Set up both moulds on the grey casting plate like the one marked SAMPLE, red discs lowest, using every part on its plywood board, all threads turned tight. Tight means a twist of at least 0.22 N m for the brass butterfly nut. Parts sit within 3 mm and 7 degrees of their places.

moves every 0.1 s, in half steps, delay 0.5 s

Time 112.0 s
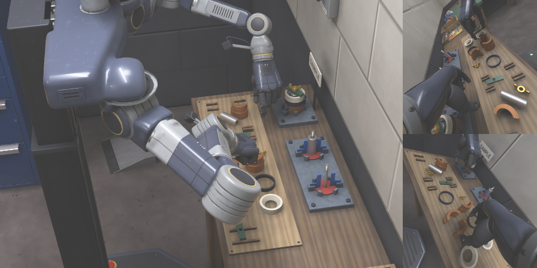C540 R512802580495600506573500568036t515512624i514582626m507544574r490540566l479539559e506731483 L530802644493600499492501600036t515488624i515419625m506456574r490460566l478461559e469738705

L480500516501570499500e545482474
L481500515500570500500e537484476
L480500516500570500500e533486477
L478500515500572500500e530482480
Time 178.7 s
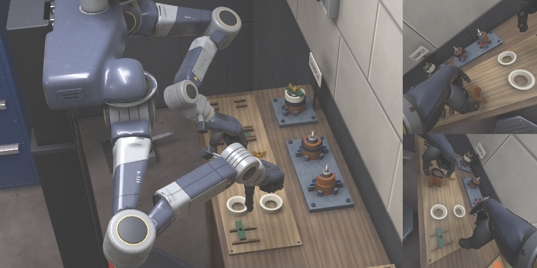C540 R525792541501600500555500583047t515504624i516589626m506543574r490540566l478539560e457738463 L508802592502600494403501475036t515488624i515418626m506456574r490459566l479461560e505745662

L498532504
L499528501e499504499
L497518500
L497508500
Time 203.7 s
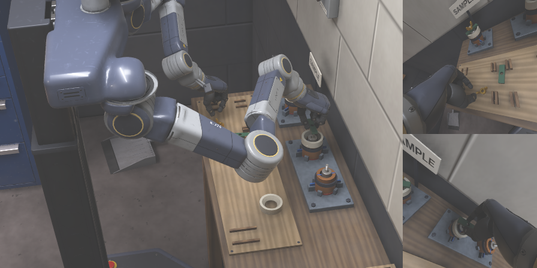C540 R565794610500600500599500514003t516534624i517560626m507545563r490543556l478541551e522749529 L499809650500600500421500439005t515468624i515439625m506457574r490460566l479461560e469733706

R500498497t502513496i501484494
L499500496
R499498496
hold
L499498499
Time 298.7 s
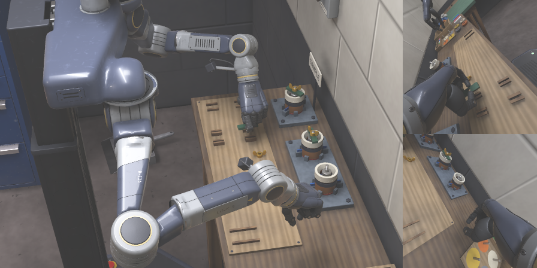C540 R545792522500600501579499562004t515533624i516560625m506544574r490540565l479539559e459740464 L524804624500600500474500597004t518467606i518440608m506456564r490459558l479459552e457770689

L576496417499428499500t500492496i501510495
L576506417501430499500i502510495r500499499e583484413
L576512417501430499500m500500499e579476400
L576520417500428497500e571472386
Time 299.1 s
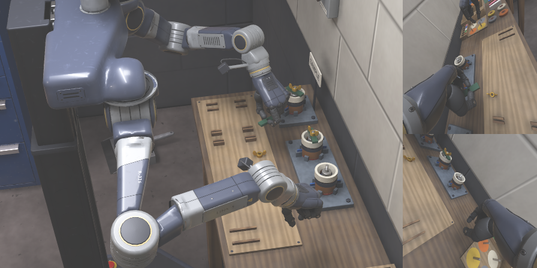C540 R545792522500600501579499562005t515532624i515561625m506544575r490540566l479539559e459740464 L539791608499600500435499576004t518467606i518440608m506455563r490458557l478458551e475767683

L571526421500430497500
L563524435501442499500
L548518452501456499500
L525512477501474499500
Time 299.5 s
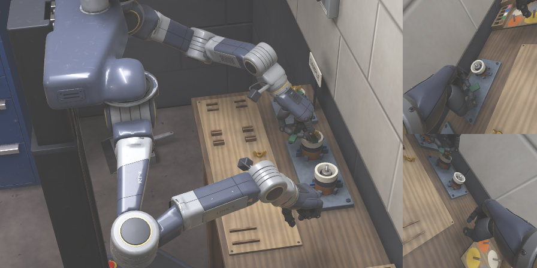C540 R545792522500600501579499562005t515532624i515561625m506544575r490540566l479539559e459740464 L556791590499600500406499533004t518467607i518441608m506455563r490457556l478458551e493763664

hold
Lt500493496i501508495
Lt500496498i501506497l500500499
R499498501 Lt500497498i501505497
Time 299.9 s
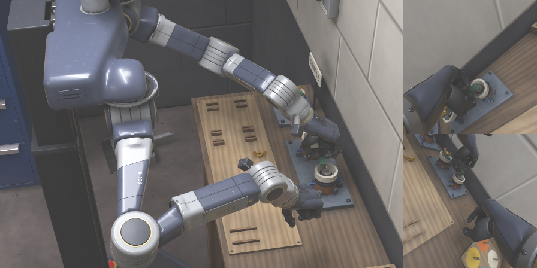C540 R545792522500600501579499562005t515532624i515561625m506544575r490540566l479539559e459740464 L570796574499600500400499490004t518467607i518441608m506455562r490457556l478458551e503756640

Lm500500501l501500500
Lr500500501
L498498504l500500501
hold
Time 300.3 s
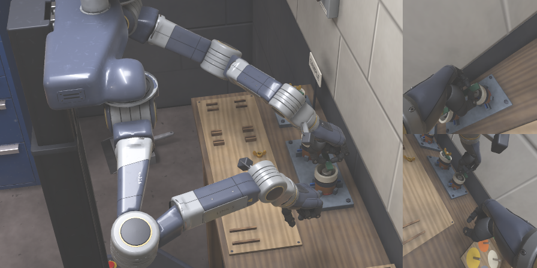C540 R545792522500600501579499562005t515532624i515561625m506544575r490540566l479539559e459740464 L571796574500600500401500486004t518467607i518441608m506455562r490457556l478458551e503755637

hold
hold
L497506503496498504500
L498510504491496508500
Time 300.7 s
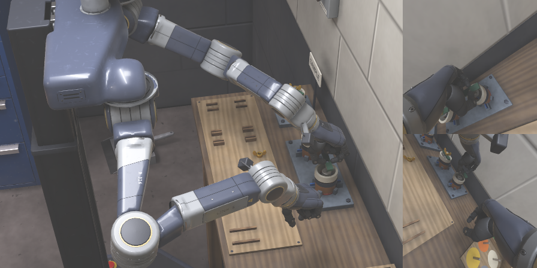C540 R545792522500600501579499562005t515532624i515561625m506544575r490540566l479539559e459740464 L571797574500600501401500486004t518467607i518441608m506455563r490457556l478458551e503755637

L498510504493496507500
L498510504
L497510503
L499512501
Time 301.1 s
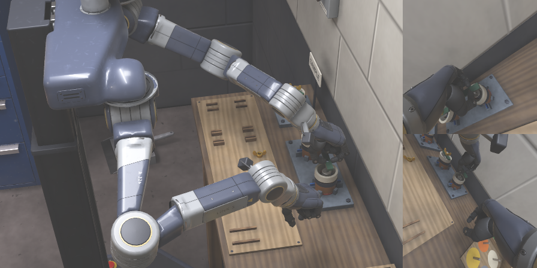C540 R545792522500600501579499562005t515532624i515561625m506544575r490540566l479539559e459740464 L571797574498600499401498486004t518467607i518441608m506455563r490457557l478459552e503756638

L499514501
L496516501
L496514501
L499510501
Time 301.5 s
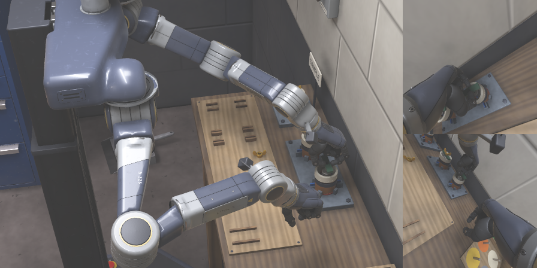C540 R545792522500600501579499562005t515532624i515561625m506544575r490540566l479539559e459740464 L571800575495600496401495484004t518467607i518441608m506455563r490457557l478459552e503757638

L499504501
Ll501500500
Lt499496498i501506497
Lt500495498i502507496r500500499
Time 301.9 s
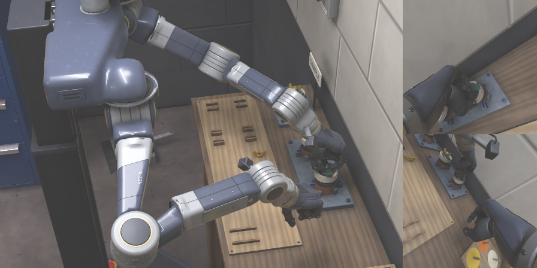C540 R545792522500600501579499562005t515532624i515561625m506544575r490540566l479539559e459740464 L571803575495600496401495484004t518467607i518441608m506455563r490457557l478459552e502758637

Lt500496498i501506497
Lt500499499i500502499r500499500
Lt500501500i499499500r500500501
Lt500503500i500498500
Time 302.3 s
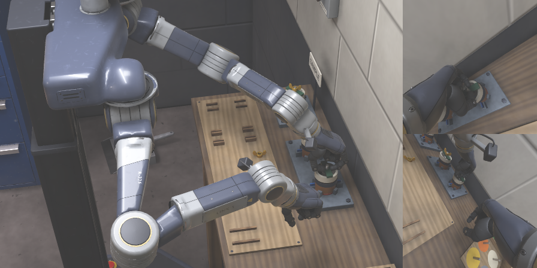C540 R545792522500600501579499562005t515532624i515561625m506544575r490540566l479539559e459740464 L571804574495600496401495484004t518467606i518440608m506455563r490457557l478458552e502758637

L496494504t500504501i499496500
L488472514t500505500i500495500
R496498507500498500500 L479448528t500502500i499496500m500501502r500501501l500501501e503494533
R492504535499490501500 L463446554500500497500t500501500m500501506r500502503e494504558
R488512569499480501500 L447456578i500499500r500503504l500502505
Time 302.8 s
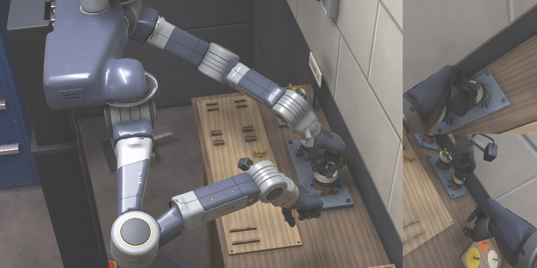C540 R545792522500600501579499562005t515532624i515561625m506544575r490540566l479539559e459740464 L571804574495600496401495484005t518468606i518440608m506455563r490457557l478458551e502758637

R486518596500472500500 L437474593501500499500m500500506r500501506
R484520609499468499500 L435488597m500500505
R483520613500466500500e576514525 L434496596503500500500m500500504r500499503l500500502e441536575
R481520611500466500500e580512532 L432500594m500500503r500500502e434534573
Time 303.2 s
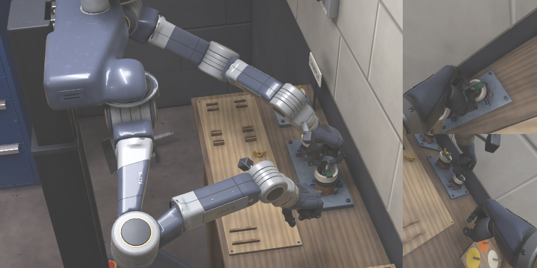C540 R545792523500600501578499563005t515532624i515561625m506544575r490540566l479539559e461740464 L568797578496600496401496484012t518472606i517435608m506456564r490458558l478459552e501759645

R481522611501466499500e581518539 L431500596503500500500r500500502l501500502e425534566
R481522614501466499500e582520549 L432500597e414534560
R481520614500466500500e583518559 L432500597503500500500e404532553
R483520613500466500500e582516566 L432500597503500500500l500500501e397528545
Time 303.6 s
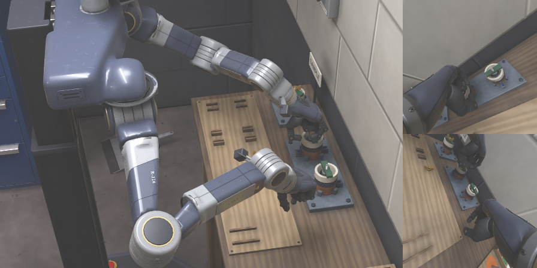C540 R542796544500600500563500578005t515532624i515561625m506544575r490540566l479539559e475744468 L555792598498600497401498484012t518472606i518434608m506457572r490460564l478461557e490767662

R483520613501466499500e577514573 L434500596503500500500e390524535
R481520611501466499500e571512581 L435500592503500500500e388520527
R481518611501466499500e567510588 L444500578501500499500e402512519
R483518607501468499500e558510594 L457500557
